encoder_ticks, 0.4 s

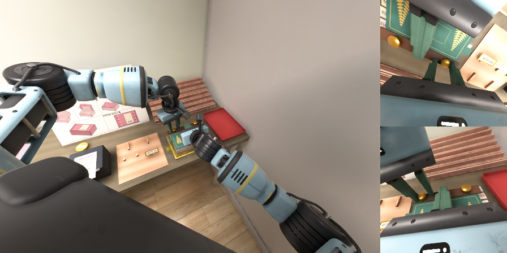R joints 78 0 -72 82 5 -39 43, 576 202 80, 65 67 -36, 72 -69 2, 0. L joints 123 44 -106 96 -90 76 -70, 544 248 73, 2 0 -100, -85 52 -2, 29. Torso joints 373. Base. Head 22 47. Camera 200 30 514, 63 25 -73, 37 -93 0
2939,2049,1228,2986,2108,1605,2537,0,3447,2550,847,3140,1025,2910,1253,29,373,0,0,2048,2297,2583

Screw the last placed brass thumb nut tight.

2938,2049,1227,2983,2108,1607,2537,0,3445,2547,850,3141,1022,2917,1380,29,373,0,0,2048,2296,2582
